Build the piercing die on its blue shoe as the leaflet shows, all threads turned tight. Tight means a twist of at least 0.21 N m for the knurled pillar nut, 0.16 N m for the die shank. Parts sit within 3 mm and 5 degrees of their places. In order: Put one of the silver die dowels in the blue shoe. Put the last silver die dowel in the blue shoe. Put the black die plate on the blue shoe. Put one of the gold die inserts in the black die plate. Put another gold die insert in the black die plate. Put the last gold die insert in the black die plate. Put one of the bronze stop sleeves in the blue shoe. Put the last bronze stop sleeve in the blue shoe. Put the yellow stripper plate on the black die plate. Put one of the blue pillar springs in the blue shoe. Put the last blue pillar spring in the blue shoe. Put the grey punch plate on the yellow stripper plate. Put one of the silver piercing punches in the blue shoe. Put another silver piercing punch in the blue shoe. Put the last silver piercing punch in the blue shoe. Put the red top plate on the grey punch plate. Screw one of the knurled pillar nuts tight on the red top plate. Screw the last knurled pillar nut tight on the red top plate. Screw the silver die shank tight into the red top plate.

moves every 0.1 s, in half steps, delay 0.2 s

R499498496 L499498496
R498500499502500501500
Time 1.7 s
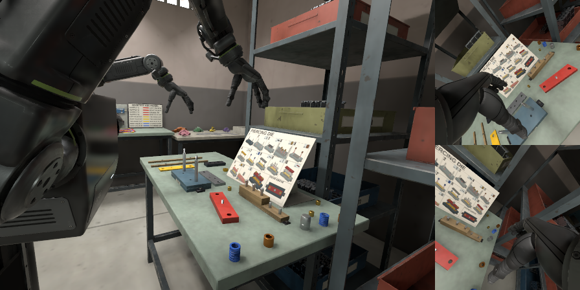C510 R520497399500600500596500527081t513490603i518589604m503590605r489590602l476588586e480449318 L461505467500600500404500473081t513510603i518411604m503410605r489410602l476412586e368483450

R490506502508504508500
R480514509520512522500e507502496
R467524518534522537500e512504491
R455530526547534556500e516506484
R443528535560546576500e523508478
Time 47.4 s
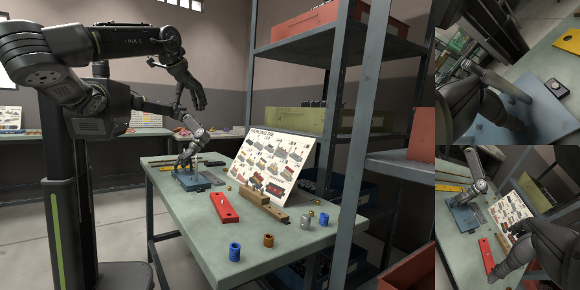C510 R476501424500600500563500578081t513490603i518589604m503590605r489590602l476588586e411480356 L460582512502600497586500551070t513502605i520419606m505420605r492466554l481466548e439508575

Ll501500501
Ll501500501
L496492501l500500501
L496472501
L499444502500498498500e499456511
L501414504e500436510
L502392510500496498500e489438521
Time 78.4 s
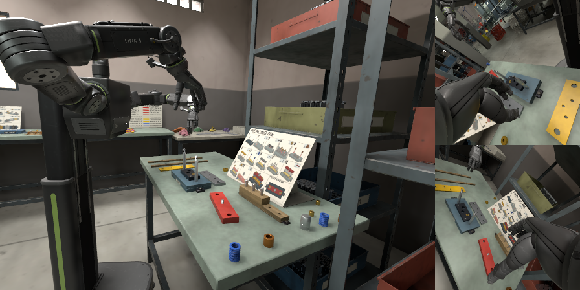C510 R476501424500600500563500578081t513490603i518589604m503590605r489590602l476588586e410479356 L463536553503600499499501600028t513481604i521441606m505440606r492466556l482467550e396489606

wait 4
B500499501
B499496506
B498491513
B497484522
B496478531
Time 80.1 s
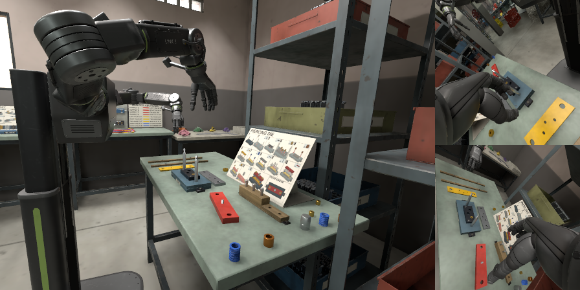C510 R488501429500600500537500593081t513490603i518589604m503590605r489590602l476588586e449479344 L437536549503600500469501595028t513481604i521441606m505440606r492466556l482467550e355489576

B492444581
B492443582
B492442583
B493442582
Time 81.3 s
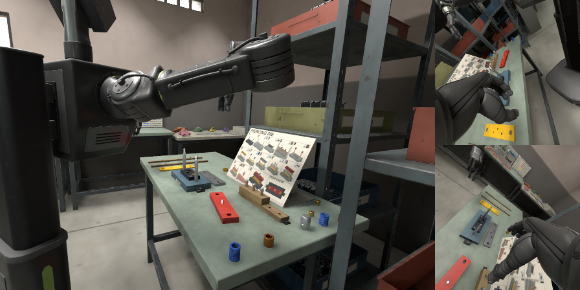C510 R507501452500600500468500595081t513490603i518589604m503590605r489590602l476588586e531479363 L392536511502600502415501553028t513481604i521441606m505440606r492466556l482467550e311489481

B495473539
B496479531
B497484523
B498490515
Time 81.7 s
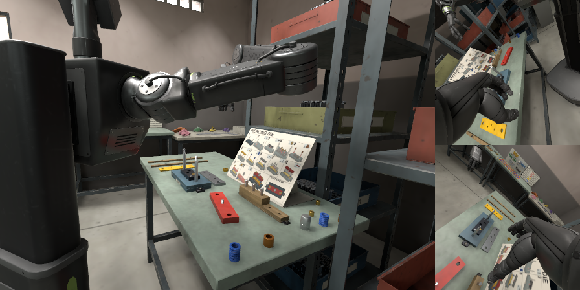C510 R509502458500600500456500590081t513490603i518589604m503590605r489590602l476588586e543479371 L387536501502600502409500541028t513481604i521441606m505440606r492466556l482467550e310489462

hold
hold
hold
hold
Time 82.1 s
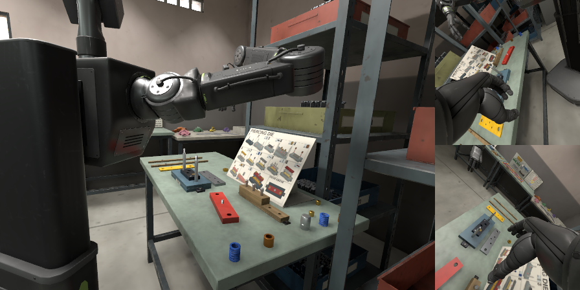C510 R509502460500600500453500588081t513490603i518589604m503590605r489590602l476588586e546479373 L385536498501600502407500538028t513481604i521441606m505440606r492466556l482467550e310489458

hold
hold
hold
hold
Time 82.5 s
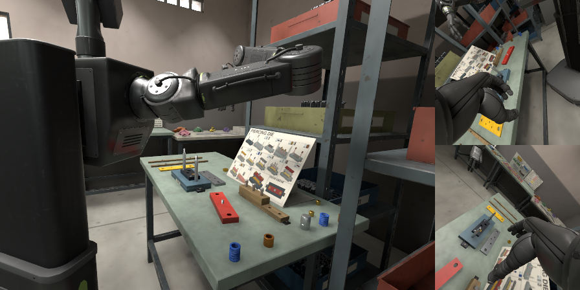C510 R509501460500600500453500588081t513490603i518589604m503590605r489590602l476588586e546479373 L385536499502600502407501538028t513481604i521441606m505440606r492466556l482467550e310489458

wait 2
Ri501500500r500493501l500499501
Rm501500500r500468497l501483506
Ri502500500m502500500r501447476l505456499
Rr502453458l506447476
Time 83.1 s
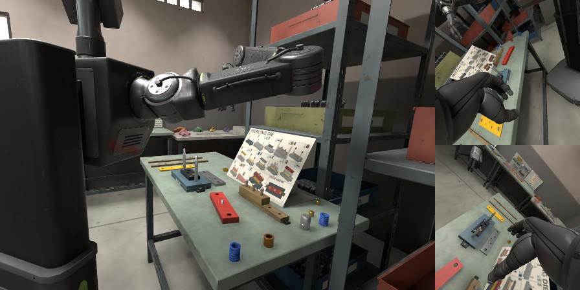C510 R509501460500600500453500588081t513490603i518589604m503590605r489586603l476587586e546479373 L385536499502600502407501538028t513481604i521441606m505440606r492466556l482467550e310489458

Rr502474460l504463460
Rr500495476l501486465
Rr500499493
Rr500500495l501500495
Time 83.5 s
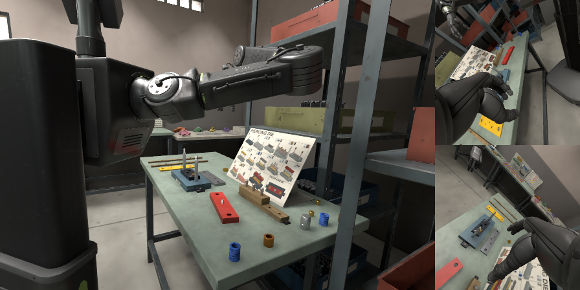C510 R509501460500600500453500588081t513490603i520589604m505590605r491533563l482532560e546479373 L385536499502600502407501538028t513481604i521441606m505440606r492466556l482467550e310489458

R509504494500504500500t500505501i500492501m500494500l501500498
R525514485500510500500t500511501i500486501m500489500
R551528475500520500500t500511501i500486501m500488500
R575542463500530500500t500513500i500489500m500488500
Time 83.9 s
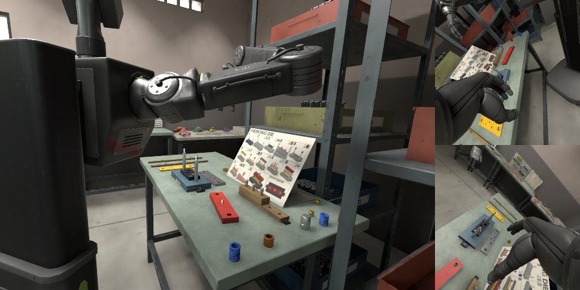C510 R510502460500600500454500589081t513492604i520585605m505587605r491533556l482532550e546480372 L385536499502600502407501538028t513481604i521441606m505440606r492466556l482467550e310489458

R594550456500538500500t500512500i500489500m500488500
R603556452500542500500t500512500i500489500m500488500
R607560451500542500500t500513500i500489500m500488500
R607560451500544498500t500510500i500495500m500493500e483570438
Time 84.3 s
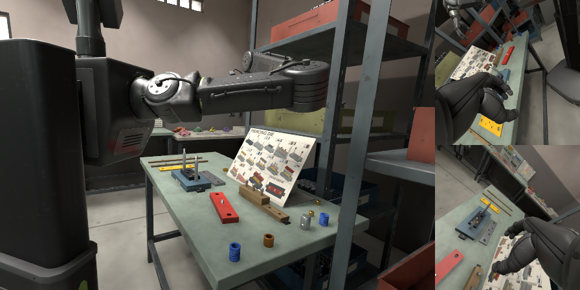C510 R523509454499600500470499595050t513507604i520569606m505572605r491533556l482533550e546494363 L385536499502600502407501538028t513481604i521441606m505440606r492466556l482467550e310489458

R607560451500544498500t500503500i500496500m500495500e478548435
R607560449498544499500t500503500m500496500e476528436
R609560448498544499500t500502499i500496499m500497499e476522444
R609560448500544498500t501514497i499492498m500493498r500500498l500500499e475522451
